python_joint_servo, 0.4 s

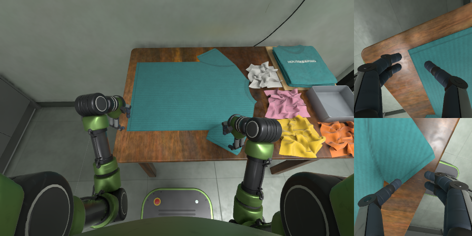R joints 8 -15 144 19 -93 156, 371 -227 84, 0 0 -100, -92 -39 0, 45, tips 0 -31 145, 12 30 147, -12 30 147. L joints 10 -1 130 22 -95 154, 459 245 83, 0 0 -100, 90 -43 0, 45, tips 0 31 145, 12 -30 147, -12 -30 147. Torso joints 502. Base. Head 0 60. Camera 98 0 741, 50 0 -87, 0 -100 0
right.servo_j([0.146, -0.270, 2.517, 0.338, -1.623, 2.726])
right.gripper.move(0.045)
right.move_thumb(0.000, -0.031, 0.145)
right.move_index(0.012, 0.030, 0.147)
right.move_middle(-0.012, 0.030, 0.147)
left.servo_j([0.172, -0.017, 2.276, 0.382, -1.653, 2.684])
left.gripper.move(0.045)
left.move_thumb(0.000, 0.031, 0.145)
left.move_index(0.012, -0.030, 0.147)
left.move_middle(-0.012, -0.030, 0.147)
torso.move(0.502)
base.move(0.000, 0.000, 0.000)
head.move(-0.001, 1.049)

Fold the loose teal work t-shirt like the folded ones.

right.servo_j([0.164, -0.267, 2.516, 0.348, -1.630, 2.714])
right.gripper.move(0.040)
right.move_thumb(0.000, -0.027, 0.145)
right.move_index(0.012, 0.025, 0.147)
right.move_middle(-0.012, 0.025, 0.147)
left.servo_j([0.164, -0.017, 2.278, 0.374, -1.644, 2.694])
left.gripper.move(0.039)
left.move_thumb(0.000, 0.026, 0.145)
left.move_index(0.012, -0.025, 0.147)
left.move_middle(-0.012, -0.025, 0.147)
torso.move(0.499)
head.move(0.002, 1.049)
